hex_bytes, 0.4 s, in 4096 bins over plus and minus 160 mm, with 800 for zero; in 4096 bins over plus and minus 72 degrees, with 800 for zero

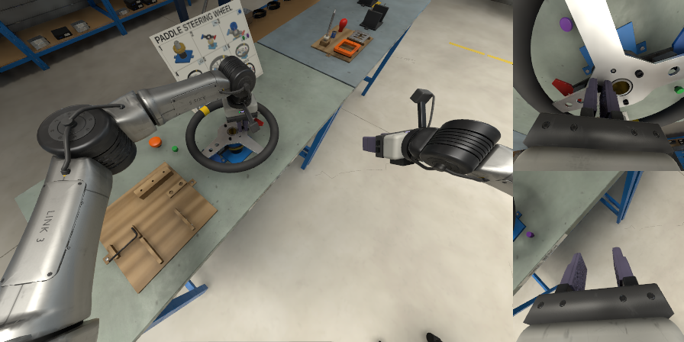R 329 382 284, -13 76 63, 98 0 21, 44. L -49 447 403, 0 100 0, -97 0 -25, 9. Base. Head 0 63. Camera 565, 0 89 45, 100 0 0

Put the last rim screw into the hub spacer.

8008008008008008008827FE805801801808CA2BF0800800800800800
